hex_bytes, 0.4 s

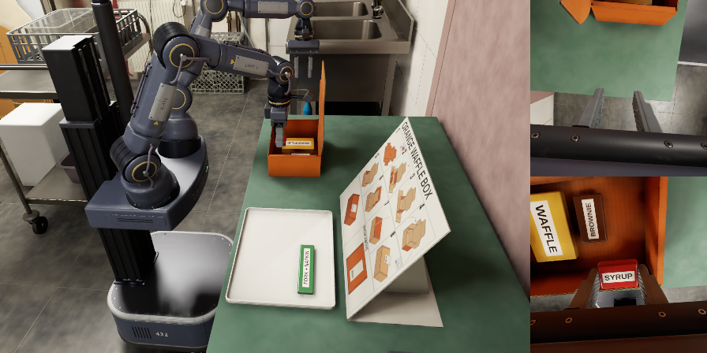R 22 642 1121, 0 100 0, -10 0 -100, 47. L 118 561 1450, -3 96 -26, -99 0 11, 36. Base. Camera 744, -2 57 82, 100 4 0

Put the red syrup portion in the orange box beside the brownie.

81680FA237FE7FD7E4AA2800800800800800800AB4800800800
